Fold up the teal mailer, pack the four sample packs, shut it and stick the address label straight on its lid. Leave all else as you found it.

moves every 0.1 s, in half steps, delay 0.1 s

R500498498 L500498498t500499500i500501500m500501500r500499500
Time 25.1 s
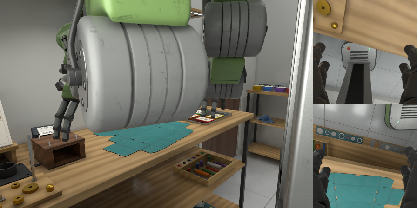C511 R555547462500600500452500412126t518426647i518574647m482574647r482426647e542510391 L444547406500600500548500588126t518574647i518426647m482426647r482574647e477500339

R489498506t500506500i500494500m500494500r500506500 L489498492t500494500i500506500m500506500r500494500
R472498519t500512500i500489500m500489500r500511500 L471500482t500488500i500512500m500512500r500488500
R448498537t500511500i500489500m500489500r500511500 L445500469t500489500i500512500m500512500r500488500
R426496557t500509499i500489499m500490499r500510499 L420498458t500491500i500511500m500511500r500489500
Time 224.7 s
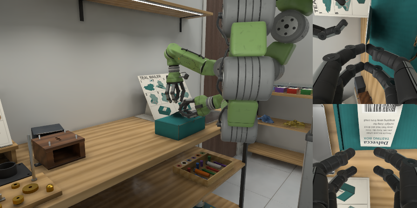C511 R525554544504600495433499426030t518477646i518523646m482523646r482477646e582512498 L531560515430532564523595478000t519507646i518495646m482494646r482505646e557543399

R518552440507500507500e544554449 L508518491t500493497i500509496m500510495e499506496
R510544467503500505500 L505512495e499502496
R502536488 L500506498t500494497m500510496r500490495e500502498
R500532498
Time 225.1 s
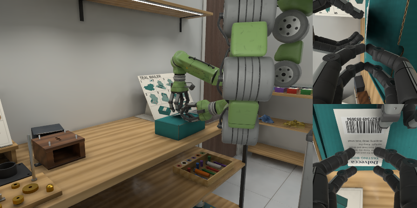C511 R527566533499600500433500425030t518477646i518523646m482523646r482477646e589521490 L533564513430529565521596480000t519507646i518495647m482494646r482505646e557545399

R500520500
R502516498 L500496498502500500500m500510496
Ri500501501
Li501509496
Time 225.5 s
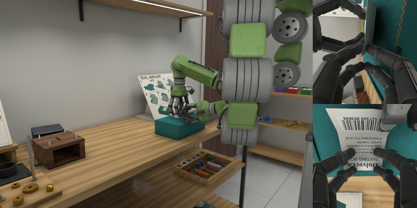C511 R527568534499600500433499426029t518477646i518522645m482523646r482477646e589522490 L533564514430529565521596480000t518508646i518495647m482493646r482505646e557545399

Ri500502502
Rt500500501
L502496498
hold
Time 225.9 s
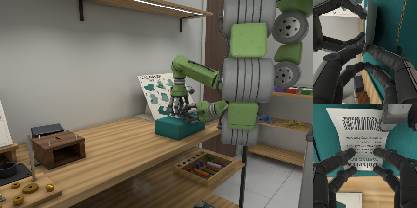C511 R527568533499600500433499425029t518477646i518522646m482523646r482477646e589522490 L533564514430529565521596480000t518508646i518495647m482493646r482505646e557545399

L500500498500500500500
Ri500503502
L500498498
Ri500503502
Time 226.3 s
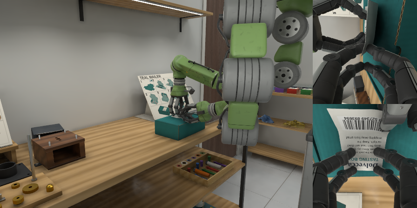C511 R527568533499600500433499425029t519478647i518522646m482523646r482477646e589522490 L533564514430529565521596480000t518508646i518495647m482493646r482505646e557545399

Rt500499500 Lt500494497i500507496m500508496r500492496
Lt500497499i500503499m500503499r500497499
Lt500501500i500499500m500499500r500501500
Ri500504502 Lt500501500m500499500r500501500
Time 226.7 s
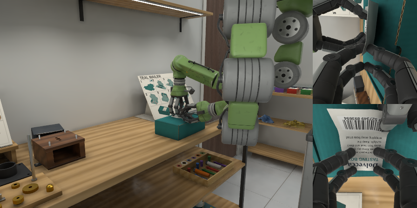C511 R527568533499600500433499425029t519477646i518522647m482523646r482477646e589522490 L533564514430529565521596480001t518511647i518494647m482492647r482506647e557545399

Ri500504502 Lt500501500i500498500m500498500r500502500
Lt500500499i500497500m500498500r500502500
Lt500502499i500494500m500495500r500505500
Lt500502498i500493500r500509500
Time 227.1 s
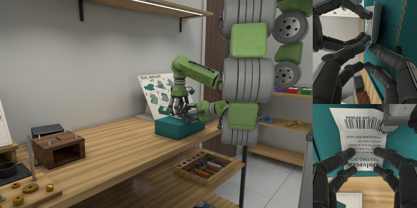C511 R527568533499600500433499425030t519477647i518523647m482523646r482477646e589523490 L533564514430529565521596480007t519515647i518492647m482490647r482507646e557545399

Ri500504501 Lt500502498r500510500
Rr500499501 Lm500498500r500511501
Lr500511502
L503502496i500503499m500502500r500505502
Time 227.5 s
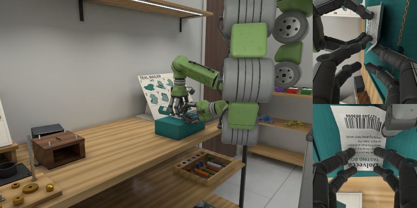C511 R527568533499600500433499425030t519477647i518523647m482523646r482477646e589523490 L533563514430529565521596480016t519518646i518486647m482486647r482509645e557545399

Rm500499501 L505502495t500498500r500503502
L508500491t500498500m500502499r500502501
L510498490
Rr500499501 L512496488r500501501
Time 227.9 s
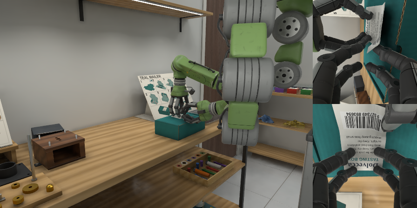C511 R527568533499600500433499425030t519477647i518523647m482523647r482477646e589523490 L534564513430530565521596480015t519521648i518489646m482489646r482510645e557545398

Ri500504500 L515494485i500501500
L520492481
Ri500502500r500498502 L523490478t500494499i500497501m500497501r500503501
Rm500501501 L520492481t500493498i500496500r500503500
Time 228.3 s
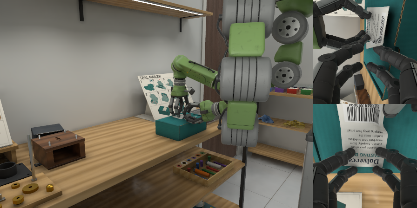C511 R527568533499600500433499425033t519477647i518526647m482521647r482478646e589523490 L537563510429529565521596480014t519520648i518489646m482488646r482511647e557545396

Ri500499500m500502500 L514496489t500492498
R502510498 L509498494t500493498
Ri500498500m500502500r500497501 Lt500495499
Ri500498500r500496501
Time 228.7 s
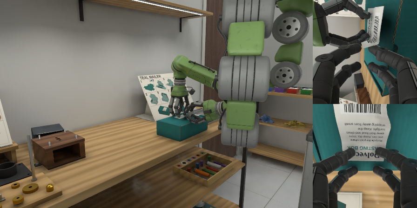C511 R527568533499600501433500426032t519477647i518525647m482522647r482479647e589523490 L539562508430529565521596480010t519512646i518486646m482486647r482514646e556544395

Ri500498500 Lt500499500
Ri500498500m500502500r500495501 L500500500
Ri500498500m500502501 Lt500501500
Ri500498500 Lt500502500
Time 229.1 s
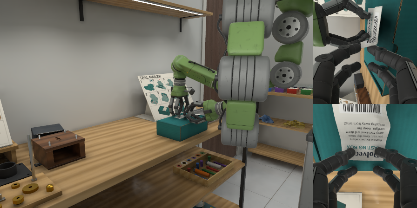C511 R527568533499600500433500426031t519477647i518524647m482523646r482478646e589523490 L539562508430529565521596480009t519511646i518486646m482486647r482514646e556544395

Ri500498500m500502501 L500502502
Ri500498500 Lt500502501
Ri500498500m500503501r500495502 Lt500502501
Rt500501500
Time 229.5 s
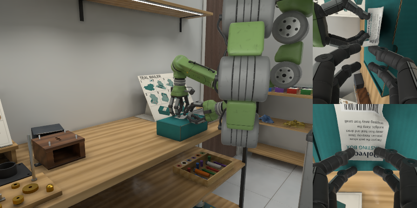C511 R527568533499600500433499425030t519477647i518523647m482522646r482478646e589523490 L539562508430529565521596480012t519513647i518486646m482486647r482514646e557545396

hold
hold
hold
Re502488498 Le500502500
Rm500503501r500494502e504478499 Le500504500
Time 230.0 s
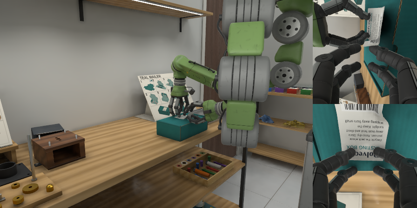C511 R527568533499600501433500425029t519477647i518522647m482523646r482478646e589522490 L539562508430529565521596480012t519514647i518486646m482486647r482514646e557545396

Ri500501500
R504508499
R507496495t500499500
R516488489
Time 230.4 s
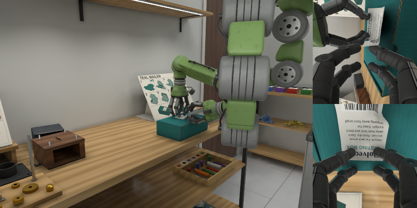C511 R527568533499600500433500425029t519478647i518522647m482523647r482478647e590520489 L539562508430529565521596480012t519514647i518486646m482486647r482514646e557545396

R536488472m500501500r500495501
R550494463500502500500m500499499r500502499
R538506471m500498499r500504499 Lt499501500
R517516487498502498500
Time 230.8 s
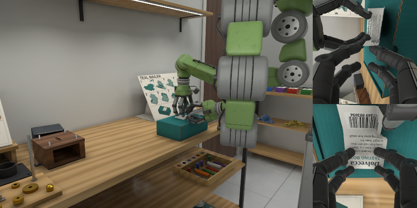C511 R535567527499600501433500426030t519477647i518523647m482524647r482474647e597521484 L539562508430529565521596480012t518514647i518486646m482486647r482514646e556545396

R503516496r500503499 L500500500
R498512500
Lt501499499
hold
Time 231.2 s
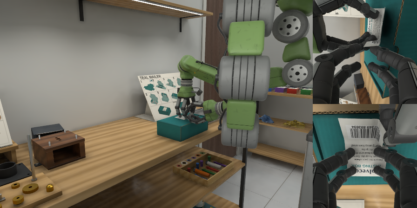C511 R535568527500600500432500427030t519477647i518523646m482523646r482476646e597521484 L539562509430529565521596480013t518515647i518486646m482486647r482514646e557545396

Rm500500501
Lt500498500
Rr500502501 Lt500498500
Lt500498500
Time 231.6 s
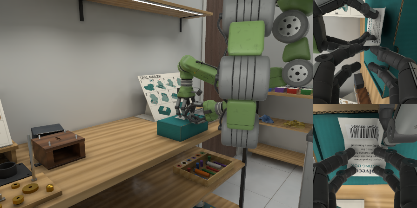C511 R535568527499600500432500426030t519477647i518523646m482523646r482476646e597521484 L539562509430529565521596480013t518515647i518486646m482486647r482514646e557545396

hold
L499498496
Rr500502501 L495498493
L493498493t500498499
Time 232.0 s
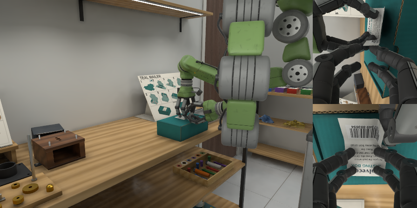C511 R535568527499600501432500427030t519477647i518523647m482523646r482476646e597521484 L539562508430529565521596480013t518515647i518486646m482486647r482514646e556545395

L492498490
L492498490
L492498490t500501500
L492498490
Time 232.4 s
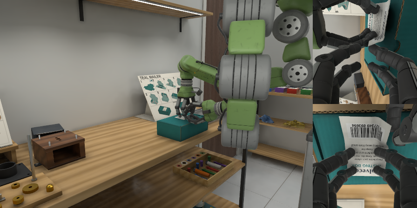C511 R535568527499600501432500427031t519477647i518523647m482523647r482477647e597521484 L537562506430529565521596480011t518513646i518486646m482486647r482514646e556545393

Rm500501501r500502500 L492498490
L491498492
L491498492
L491498492
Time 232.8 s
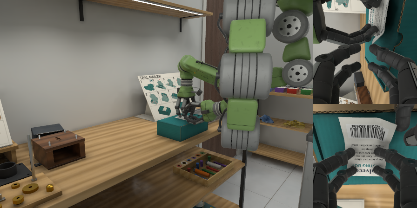C511 R535568527499600501432500427031t519477647i518523647m482523647r482477647e597521484 L535561505430529565521596480012t518514646i518486646m482486647r482514646e555545391

L492498490
L492498490
L494498491
L493498493
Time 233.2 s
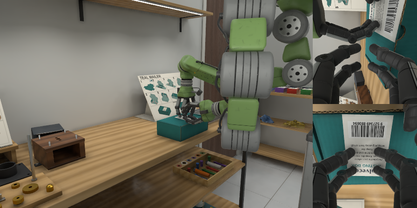C511 R535568527499600501432500427031t519477647i518523647m482523647r482477647e597521484 L534561503430529565521596480012t518514646i518486646m482486647r482514646e554544389

L495500495
hold
hold
L492494490499492496500t500502500i500498500m500498500r500503500
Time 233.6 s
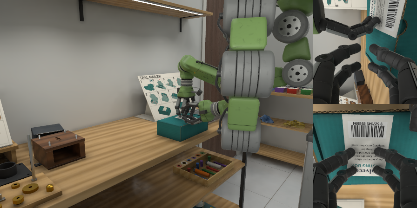C511 R535568527499600501432500427031t519477647i518523647m482523647r482477647e597521484 L533561502430529565521596480012t518514646i518486646m482486647r482514646e554544388

R503508496 L481488480494484491500t500508500i500492500m500492500r500508500
R508498491r500503500 L466480467489472484500t500513500i500487500m500487500r500513500
R515490485 L452476454486462477500t500516500i500483500m500483500r500517500
R533488466496500497500r500501500 L438470451485460473500
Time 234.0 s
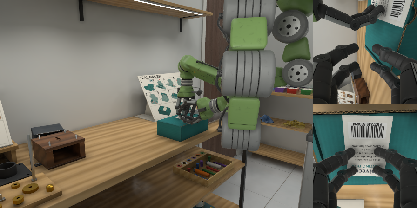C511 R536568526500600500432500427031t519477647i518523647m482523647r482479647e599521483 L527558496424539552533592479031t518524646i518477646m482477647r482523647e555543391

R546494450497500495500m500500499r500498500 L425466457483466472500
R536506460 L410470471483482474500r500503500
R516514481 L401474485484498475500
R503514494498500500500 L395478494486506475500
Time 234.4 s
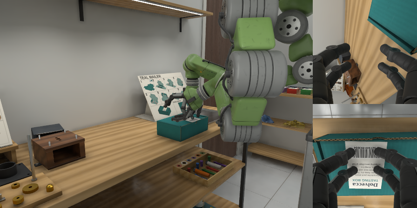C511 R543567519501600499432500427031t519477647i518523647m482523647r482478647e605521478 L510553488426559532554581476050t518533646i518467646m482467647r482533647e556540396

R500512498 L400480499490508476500
L422484501493508482500
Rm500500501 L447488500494506489500
R500508502 L474494499497504493500
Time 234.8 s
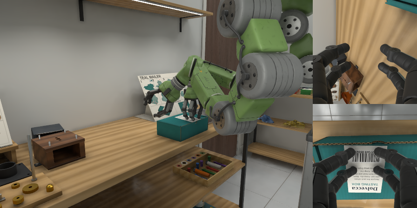C511 R543568519501600499432500427031t519477647i518523647m482523646r482477646e605522478 L492550489438572532564570467050t518533646i518467646m482467647r482533647e553537403

R495508505
R488508512
R480508519r500499501
R477506522m500502501
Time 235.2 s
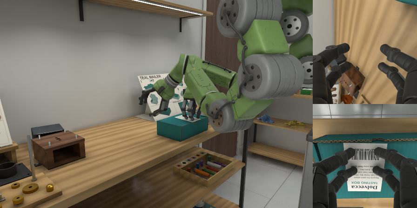C511 R540568521501600499432500426031t519477647i518523647m482521646r482478646e602521480 L490549488440573532565568466050t518533646i518467646m482467647r482533647e552537403

R477506522r500498502
R477506522m500503502r500497502
R477506522
R478508520m500503501r500496502
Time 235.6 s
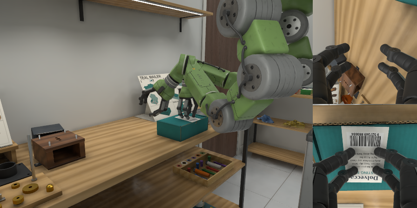C511 R536568525501600498432500426031t519477647i518523647m482522646r482479646e597520484 L490549489440573532565568466050t518533646i518467646m482467647r482533647e552537403

R480508519m500504501
R485508515r500496501
R490506512
R495492505r500495501
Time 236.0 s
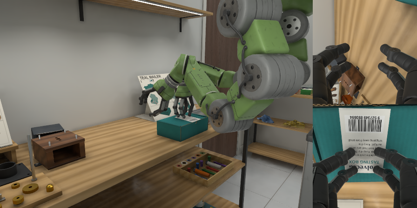C511 R532568529501600499432500426031t519477647i518523647m482523647r482478646e593519487 L490549489440573532565568466050t518533646i518467646m482467647r482533647e552537403

R504476503t500498500i500502500m500506501r500492501
R520454512504500503500t500492500i500508500m500510500r500490500
R540442524507500507500t500491500i500509500
R560452540512500512500t500493500m500505499
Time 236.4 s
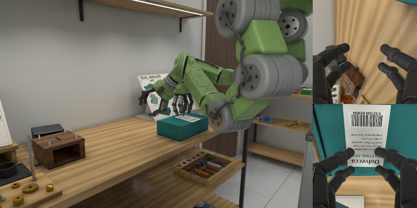C511 R534561531500600500432500426039t519472647i518527647m482530647r482470647e596516486 L490550489440573532565568466050t518533646i518467646m482467647r482533647e552537403

R571470552513500515500i500504500r500499499
R576480559515500515500
R576482561515500515500
R576482561515500515500e540534493 Le500494500
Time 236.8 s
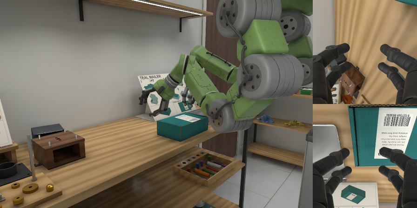C511 R549555543488599510432499426049t519467647i518533647m482533647r482467646e607521484 L490549489440573532565568466050t518533646i518467646m482467647r482533647e552537403

R574482559515500515500e536528493
R575480557515500515500
R569480554515500515500
R555486541512502510500
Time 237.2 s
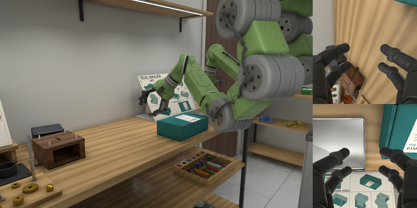C511 R564551556477595520433499426050t519467647i518533647m482533647r482467646e614525483 L490549489440573532565568466050t518533646i518467646m482467647r482533647e552536403

R537490528509502508500
R518496514
hold
hold
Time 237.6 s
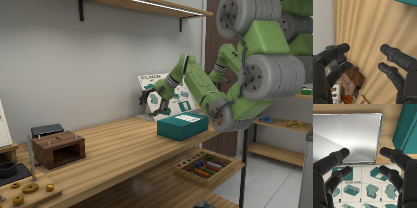C511 R571549562472593525432499427050t519467647i518533647m482533647r482467646e616526483 L490550489440573532565568466050t518533646i518467646m482467647r482533647e552536403

R501498496
hold
hold
hold
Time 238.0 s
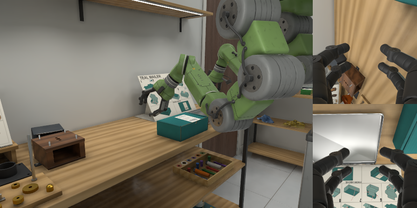C511 R571549561472593525432500427050t519467647i518533647m482533647r482467646e616526483 L490550489440573532565568466050t518533646i518467646m482467647r482533647e552536403

L501498496
hold
hold
hold
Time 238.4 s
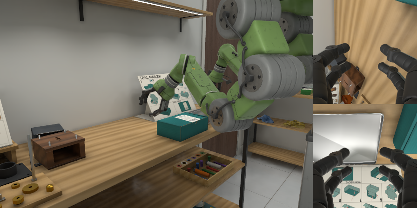C511 R571549561472593525432500427050t519467647i518533647m482533647r482467646e616526483 L490549489440573532565568466050t518533646i518467646m482467647r482533647e552536403

hold
hold
hold
hold
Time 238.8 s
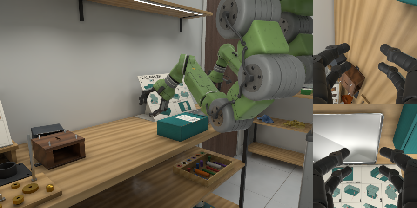C511 R571549561472593525432500427050t519467647i518533647m482533647r482467646e616526483 L490549488440573532565568466050t518533646i518467646m482467647r482533647e552536403

done
